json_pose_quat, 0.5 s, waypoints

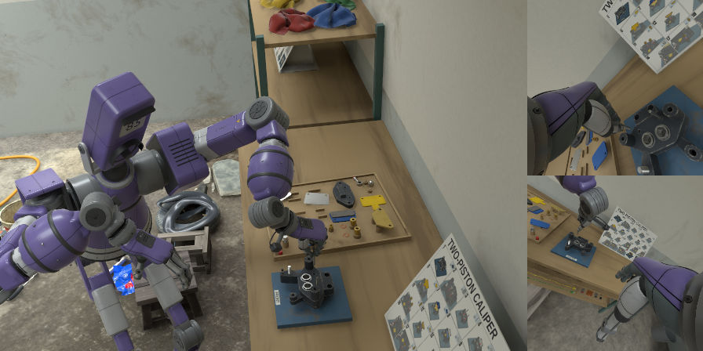R 482 -54 1089, 0 1 -100, 67 74 1, 96, tips 15 -12 123, 21 106 124, 4 106 125, -13 107 122. L 512 353 956, -19 18 -96, -43 -90 -9, 0, tips 16 -37 125, 16 -53 126, 6 -45 66, -10 -42 58. Base. Camera 1479 -371 2014, -71 43 -55, 56 83 -7
{"right": {"position": [0.482, -0.054, 1.089], "rotation": [0.001, -0.361, -0.932, -0.003], "gripper": 0.096, "thumb": [0.015, -0.012, 0.123], "index": [0.021, 0.106, 0.124], "middle": [0.004, 0.106, 0.125], "ring": [-0.013, 0.107, 0.122]}, "left": {"position": [0.512, 0.353, 0.956], "rotation": [0.070, -0.968, 0.212, 0.115], "gripper": 0.000, "thumb": [0.016, -0.037, 0.125], "index": [0.016, -0.053, 0.126], "middle": [0.006, -0.045, 0.066], "ring": [-0.010, -0.042, 0.058]}, "base": [0.000, 0.000, 0.000]}

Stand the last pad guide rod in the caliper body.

{"right": {"position": [0.481, -0.054, 1.089]}, "left": {"position": [0.512, 0.354, 0.932], "rotation": [0.070, -0.968, 0.212, 0.112], "thumb": [0.017, -0.044, 0.123], "index": [0.017, -0.048, 0.124], "middle": [0.006, -0.044, 0.067], "ring": [-0.010, -0.042, 0.060]}}
